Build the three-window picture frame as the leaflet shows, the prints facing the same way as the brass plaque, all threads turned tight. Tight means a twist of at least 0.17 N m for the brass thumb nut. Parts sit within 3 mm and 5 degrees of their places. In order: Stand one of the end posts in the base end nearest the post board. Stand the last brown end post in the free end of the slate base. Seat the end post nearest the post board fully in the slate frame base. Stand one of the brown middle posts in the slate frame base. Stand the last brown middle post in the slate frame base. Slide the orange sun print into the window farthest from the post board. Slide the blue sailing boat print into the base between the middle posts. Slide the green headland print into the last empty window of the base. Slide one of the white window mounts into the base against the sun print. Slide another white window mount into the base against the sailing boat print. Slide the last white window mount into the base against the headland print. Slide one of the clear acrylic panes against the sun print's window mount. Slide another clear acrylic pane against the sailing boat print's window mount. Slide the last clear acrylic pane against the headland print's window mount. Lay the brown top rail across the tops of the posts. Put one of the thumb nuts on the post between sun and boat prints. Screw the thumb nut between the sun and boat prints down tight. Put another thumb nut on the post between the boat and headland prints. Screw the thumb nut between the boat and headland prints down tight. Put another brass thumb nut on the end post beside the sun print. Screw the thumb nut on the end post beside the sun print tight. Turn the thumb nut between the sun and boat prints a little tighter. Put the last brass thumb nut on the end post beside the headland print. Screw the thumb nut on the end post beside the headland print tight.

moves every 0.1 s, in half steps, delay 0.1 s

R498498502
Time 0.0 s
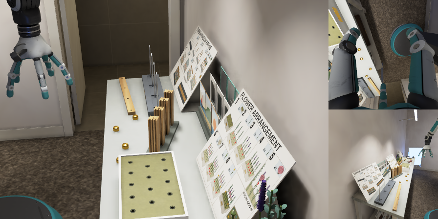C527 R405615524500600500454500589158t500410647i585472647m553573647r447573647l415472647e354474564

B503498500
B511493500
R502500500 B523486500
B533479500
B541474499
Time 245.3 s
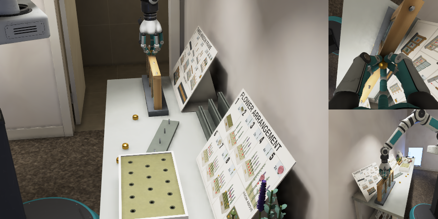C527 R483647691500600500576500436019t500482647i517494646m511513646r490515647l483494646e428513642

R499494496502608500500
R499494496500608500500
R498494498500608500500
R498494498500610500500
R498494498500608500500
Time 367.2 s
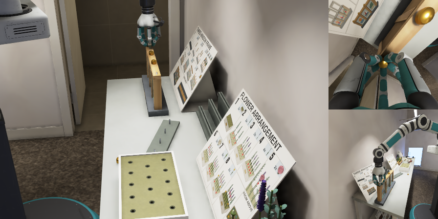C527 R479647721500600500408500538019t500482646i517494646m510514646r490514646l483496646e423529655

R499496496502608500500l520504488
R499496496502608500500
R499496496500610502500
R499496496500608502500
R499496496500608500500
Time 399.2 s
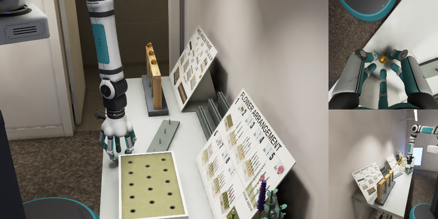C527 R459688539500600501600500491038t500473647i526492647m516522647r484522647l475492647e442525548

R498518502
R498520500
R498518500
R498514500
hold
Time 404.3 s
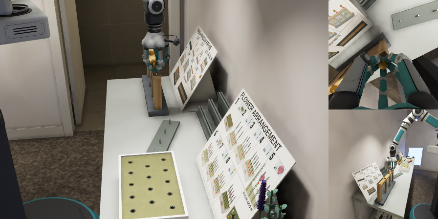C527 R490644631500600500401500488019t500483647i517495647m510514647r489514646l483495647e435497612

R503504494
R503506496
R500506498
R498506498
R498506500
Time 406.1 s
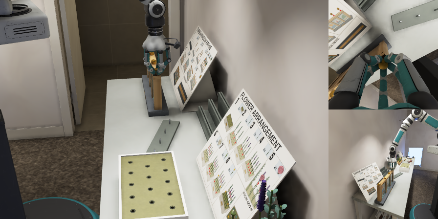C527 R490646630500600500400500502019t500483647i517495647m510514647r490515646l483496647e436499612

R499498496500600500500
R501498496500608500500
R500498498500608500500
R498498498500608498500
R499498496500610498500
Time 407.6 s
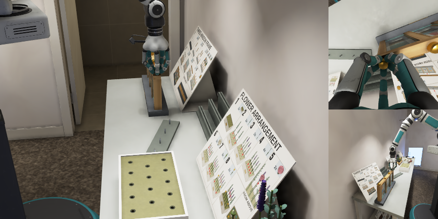C527 R490647630500600500600500509019t500483647i517495647m511514647r490515646l483495647e437499612

R501496496500608500500
R501496496500608500500
R501496496500608500500
R501496496500608498500
R501496496500608498500m489487490
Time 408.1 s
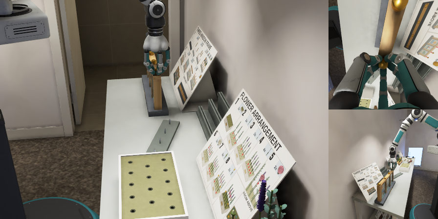C527 R490647630500600500562500421019t500482647i517495647m511513647r490514646l483495647e437499612

R501496496500610500500
R501496496502610500500
R501496496500608500500
R501496496500608500500
R501496496500608498500
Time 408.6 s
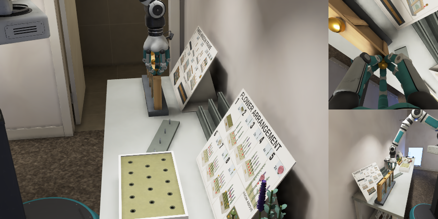C527 R490647630500600500477500403018t500482647i517495647m510514647r489514646l483494647e437499612

R499496496500604498500
R501496496500596500500
R501496496500568500500i485504492m491487491
R501496496500532500500
hold
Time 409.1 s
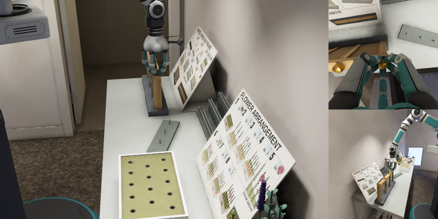C527 R490647630500600500415500448019t500482647i516495647m509514647r489514646l482494647e437499612

hold
R498498498500500500500
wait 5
Rm492486491r508487492l516507490
hold
Rt500510495i487504493m493488493r507489493l515506492
R498498498500498500500t500505498i494502497m497494497r503495497l507503497
R501496496500496498500t500499500i499500500m499500500r499500500l500499500
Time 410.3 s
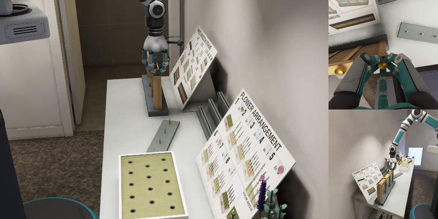C527 R490647630500600500414500449019t500482647i517495647m510514647r489514646l482495647e437499612

R501496496500486498500i501500500m500501500
R501498496500474500500r500500499l500500499
R500498498500454500500t500500499i501500499m501500499r500501499l500500499
R498498498500434500500t500498499i502499499m502501499r500502499l499500499
R498498498500416500500t500495500i504498500m503503499r499503500l497500499
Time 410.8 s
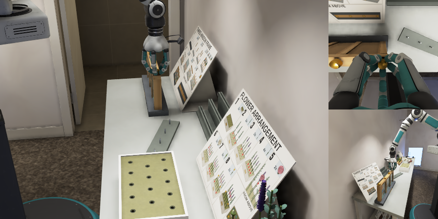C527 R490647630501600500436500423024t500480647i518494646m511516647r487516646l480493647e437499612

R498498498500402500500r499503500l496500499
R498500498500394500500t500498500r499501500l498500500
R498500498500392500500
R498498500500392500500t500501500l501500500
R498498500500392500500l501500500
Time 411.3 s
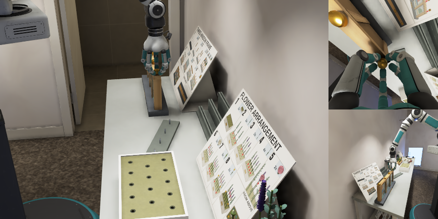C527 R490647630500600500526500403030t500476647i522493647m513519646r486518646l477493647e437499612

R498500498500392500500
R500500498500392500500
R500498498500392500500
R498498498498392500500
R498500498498392500500
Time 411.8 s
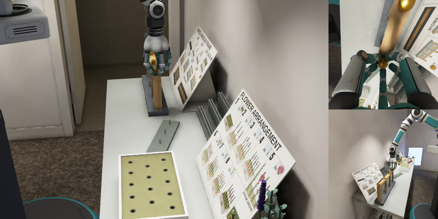C527 R490647630500600500595500469030t500477647i522493647m513519646r486518646l478493647e437499612

R498500500500392500500
R498498498500392500500
R498498498500392500500
R498498498500392500500
R498498498500392500500
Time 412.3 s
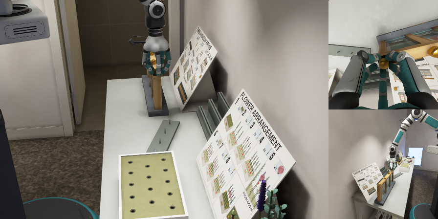C527 R490647630500600500570500571030t500477647i522493647m513519646r486518646l478493647e437499612

R498498498500392500500
R498498500500392500500
R498498500500392500500
R498498498498392500500
R500498498498392500500
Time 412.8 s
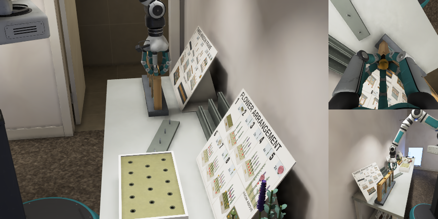C527 R490647630500600500488500599030t500477647i522493647m513519646r486518646l478493647e437499612

R500498500500392500500
R498500498500392500500
R498500498500392500500
R498498498500392500500
R498498498500392500500
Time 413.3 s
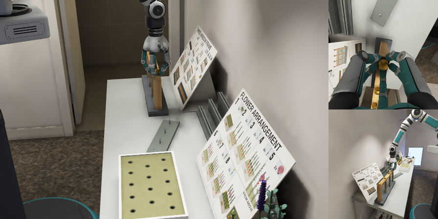C527 R490647630500600500406500535030t500477647i522493647m513519646r486518646l478493647e437499612

R498498498500402500500
R498498498500428500500
R498498498500458500500
R498498498500482500500
hold
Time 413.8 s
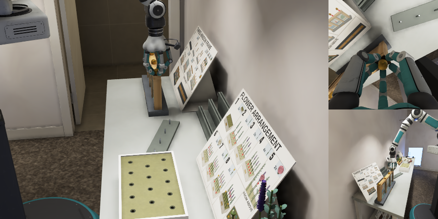C527 R490647630500600500401500489030t500477647i522493647m513519646r486518646l478493647e437499612

hold
R498498500500502498500t500503500i497501500m499498501r502499501l503501500
R498498500500506498500t500505500i495502500m498496501r503497501l505501500
R498498498500516500500t500505500i495502500m498496500l505501500
R498498498500530500500t500505500i494502500m496495500r504495500l505502500
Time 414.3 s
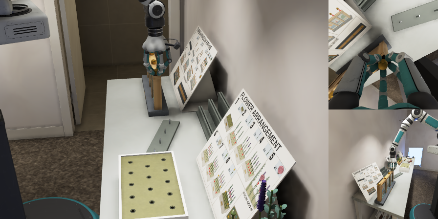C527 R490647630501600500400501497023t500481647i517494647m511516647r488517648l481494647e437499612

R498498498502552500500i494502499m496495499r501498499l500500499
R498498498502572500500t500502499i497501498m498497498r502496498l504501498
R498500498500590500500t500506497i492503495m495493495r505491495l510503495
R500500500500602500500t500509495i488505493m493490493r509487492l515504493
R500498500500608500500t500510494i486505492m491488492r509486491l515504492
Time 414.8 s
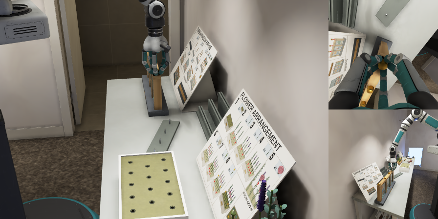C527 R490647630500600500426500567020t500483647i516494647m511514647r490516647l483494647e437499612

R500498500502608500500t500511494i485506491m490487491r509485491l515505492
R500498500502608500500
R500498500500608500500r508485491
R500498500500608500500
R500496500500608498500
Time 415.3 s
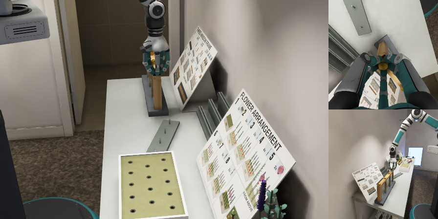C527 R490647630500600500506500600019t500483646i516494647m511514647r490516647l483494646e437499612

R500496500500610498500
R500498500502610500500
R500496498502608500500
R500496498500608500500
R500498498500608500500r507484491
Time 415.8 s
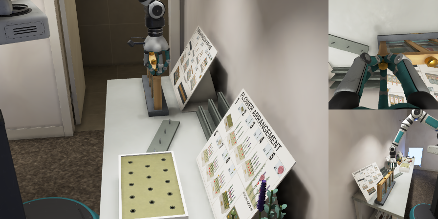C527 R490647631500600500588500548019t500483646i516494647m511514647r490516647l483494647e437499612

R500496498502608498500
R498496498502608498500
R498496498500608500500
R498496498500608500500
R498496498502608500500
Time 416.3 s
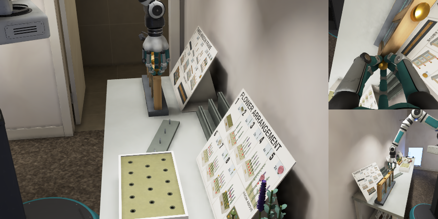C527 R490647631501600500588499452019t500483646i516494647m511514647r490515647l483494647e437499613

R498496498502608500500
R498496498500608500500
R496496497500608500500
R496496497502610500500
R496496497502610500500
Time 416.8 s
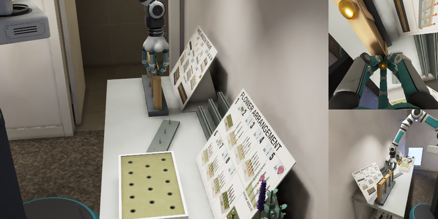C527 R490647631501600500507500400019t500483646i516495647m511514647r490515647l483494647e437499612

R496496497500608500500
R496496499500608500500
R496496499500608500500
R496496499502590500500
R496496499500562500500i485507491m490488491r507484491
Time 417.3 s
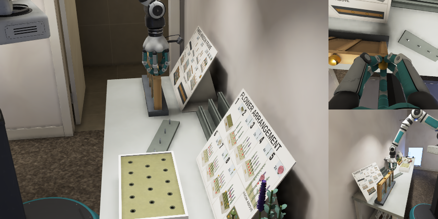C527 R490647630501600500423501436019t500483647i516494647m511514647r490515647l483494647e437499612

R496496499500534500500
R496496499500514500500
hold
hold
R496496501500496500500t500508496i489505494m493491494r505489494l510504495
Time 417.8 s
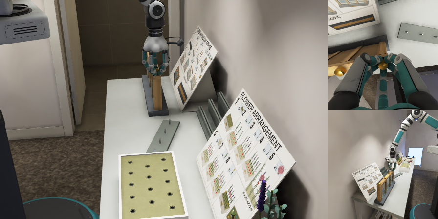C527 R490647630501600500414501449019t500483647i516495647m510514647r489515647l483494647e437499612

R496496501500492500500t500502499i497501499m498497499r502497499l503501499
R496496501500482500500t500499500i501500500m500501500r499500500l499500500
R496496499500468500500r500501500
R498498500500446500500t500500499i500500499m500500499r499501499
R498498500500426500500t500499499i500500499m500500499l499500499
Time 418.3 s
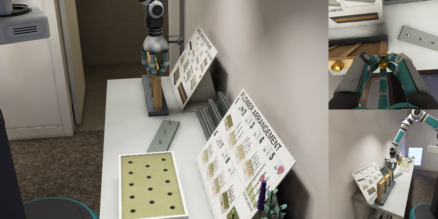C527 R490647631501600500434501425023t500481647i519495647m511516647r488516647l481493647e437499612

R498498500500410500500t500497499i502499499m502502499r498503499l497499499
R498498500500398500500t500496500i503498499m503503499r498503500l496499500
R498498498500394500500i503498499
R498498498500392500500t500499500m501501500
R498498498500392500500
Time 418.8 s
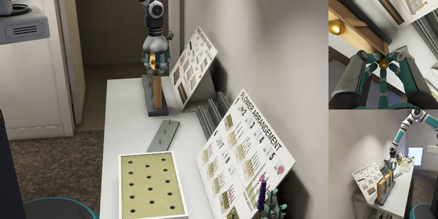C527 R490647631500600500512500401030t500477646i522493646m514519646r486519647l478492647e437499612

R498498498500392500500i500500501
R500498498498392500500
R500498498498392500500
R498500500500392500500r500499500l500501500
R498500498500392500500
